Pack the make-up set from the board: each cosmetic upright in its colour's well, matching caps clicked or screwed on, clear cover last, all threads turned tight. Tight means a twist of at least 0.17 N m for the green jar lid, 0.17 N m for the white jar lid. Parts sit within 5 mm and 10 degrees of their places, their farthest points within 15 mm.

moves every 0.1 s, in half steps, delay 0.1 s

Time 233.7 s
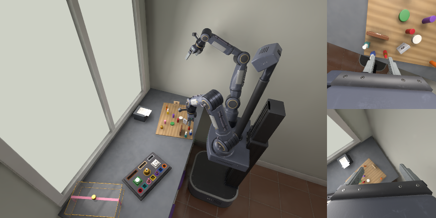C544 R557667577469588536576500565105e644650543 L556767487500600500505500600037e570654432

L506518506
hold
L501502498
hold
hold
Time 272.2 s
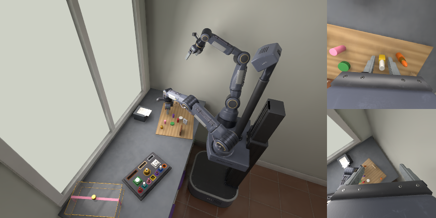C544 R557667577469588536576500565105e644650543 L512785536500600500504500600037e550699473

hold
hold
L501498498500500500463
hold
hold
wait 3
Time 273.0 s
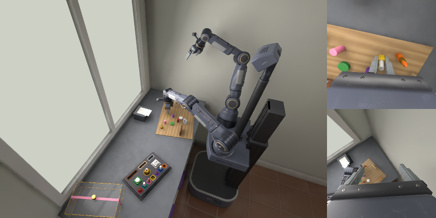C544 R557667577469588536576500565105e644650543 L512785536500600500504500600018e550699473

L501484496
L501456496
L500426485500498500500
L496408468500494500500
L491408444500488500500
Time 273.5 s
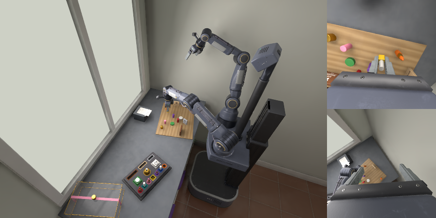C544 R557667577469588536576500565105e644650543 L512775534500600500503500600018e551694471

L489424422499484498500
L485448404499482498500
L484468392500480500500
L483484390500482500500
L482494388500482500500
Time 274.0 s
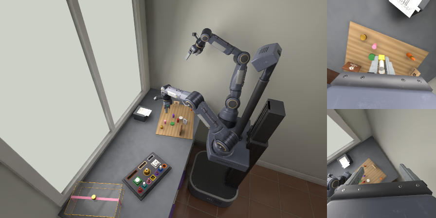C544 R557667577469588536576500565105e644650543 L508760512500600500488500599018e552676454

L481498384500480500500e497466423
L482498388500482500500
L482498388500482500500
L482498386499480498500
L482498388499482498500
